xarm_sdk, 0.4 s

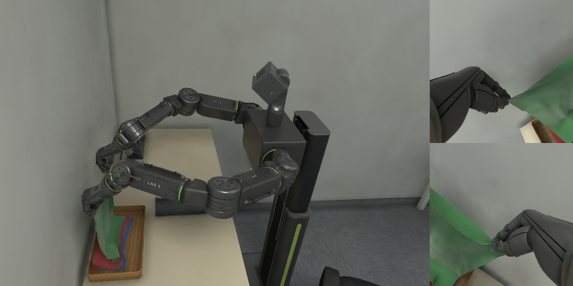R 700 10 295, 11 2 -99, 99 0 11, 0, tips 12 34 105, 18 44 106, 2 43 106, -11 38 103, -23 40 92. L 700 248 313, 11 -5 -99, -99 0 -11, 0, tips 12 -39 104, 19 -42 106, 3 -36 104, -11 -38 102, -24 -40 91. Base. Camera 479 1065 1069, -16 -84 -52, -99 14 7
right.set_servo_cartesian([700.4, 10.1, 294.8, 173.7, -0.9, 89.9])
right.set_gripper_position(0)
right.move_thumb(12.0, 33.9, 105.0)
right.move_index(17.7, 44.5, 106.2)
right.move_middle(1.7, 43.5, 105.5)
right.move_ring(-10.6, 38.2, 102.5)
right.move_little(-23.1, 39.9, 91.9)
left.set_servo_cartesian([700.0, 248.4, 312.6, -173.8, -3.1, -90.5])
left.set_gripper_position(0)
left.move_thumb(12.4, -38.8, 103.7)
left.move_index(19.0, -42.1, 105.6)
left.move_middle(2.8, -36.4, 103.6)
left.move_ring(-10.9, -37.9, 102.1)
left.move_little(-23.7, -40.3, 91.3)
base.move(0.0, 0.0, 0.0)

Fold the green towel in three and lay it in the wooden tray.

right.set_servo_cartesian([682.1, 10.4, 322.8, 173.9, -0.9, 89.9])
right.move_thumb(16.6, 64.9, 88.5)
right.move_index(15.9, 25.9, 97.9)
right.move_middle(3.7, 35.3, 101.1)
right.move_ring(-10.5, 38.1, 102.5)
right.move_little(-23.1, 40.4, 91.8)
left.set_servo_cartesian([681.3, 248.8, 341.1, -173.9, -3.1, -90.5])
left.move_thumb(16.1, -61.6, 91.5)
left.move_index(15.2, -24.5, 97.3)
left.move_middle(3.7, -34.3, 101.7)
left.move_little(-23.6, -40.1, 91.3)
